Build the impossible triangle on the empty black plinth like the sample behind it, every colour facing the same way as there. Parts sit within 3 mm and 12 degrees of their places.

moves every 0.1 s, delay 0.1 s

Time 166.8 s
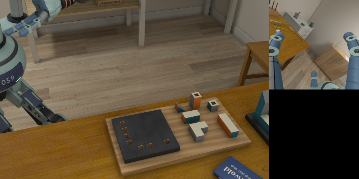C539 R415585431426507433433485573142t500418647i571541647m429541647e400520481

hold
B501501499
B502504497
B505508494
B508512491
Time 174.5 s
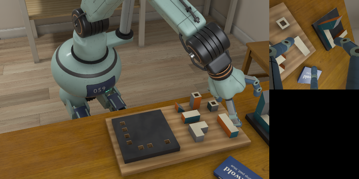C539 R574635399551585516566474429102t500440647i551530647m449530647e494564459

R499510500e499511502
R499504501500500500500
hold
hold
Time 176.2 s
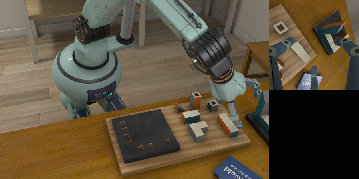C539 R577639402551584516566474430102t500440647i551530647m449530647e495568460

R500519498
R500521499
R500521500
R500518500
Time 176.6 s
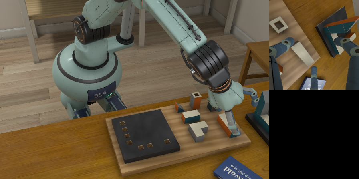C539 R577647402551584517566474430102t500440647i551530647m449530647e496570459

R500510500
hold
hold
Rt500507500i495497500m505497500
Ri491494500m509494500
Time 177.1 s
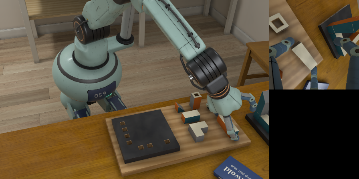C539 R577651402551584516566474430102t500440647i551530647m449530647e496571458

Ri491495500
Ri496498500m504498500
Rt500497500
Rt500501500i496498500m505497500
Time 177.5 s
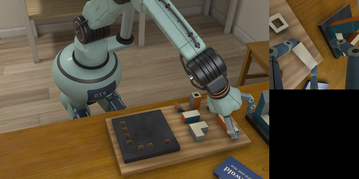C539 R577651402551584516566474430087t500446647i543525647m456526647e496571458

Rt500505500i492496499m508495499
Rt500505500m508495499
Rt500508500i492495499m511493499
Rt500509499i494496499
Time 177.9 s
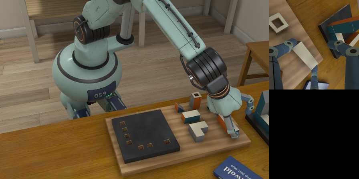C539 R577651402551584516566474430081t500447647i536522646m458526647e496571458

Rm510492498
R500499500m509491499
R499493500t500506500i501501501m507492499
R496486499500501500500t500504500i503502501m505492500
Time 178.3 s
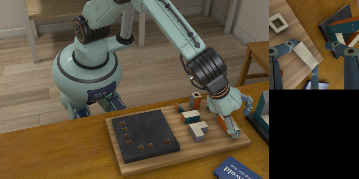C539 R577650402551585516566474430075t500448647i532518645m459526647e496571458

R489480496500507500500t500503500i504502501m503493500
R481478493500515500500t500503500i504502501m502494500
R469481488500524500500i503502500
R460486484500532500500t500506500i499499500m506492499
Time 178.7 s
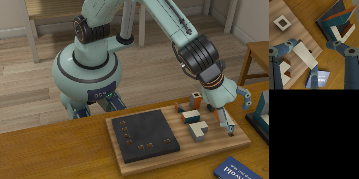C539 R571642399553584508554474420080t500447647i536521647m458526647e492566462

R456490483500535500500t500508500i496497499m509491499
R455493483500536501500t500509499i495497499m510491498
R455496482500537501500
R456498482499537501500t500507500i499500500m507491499
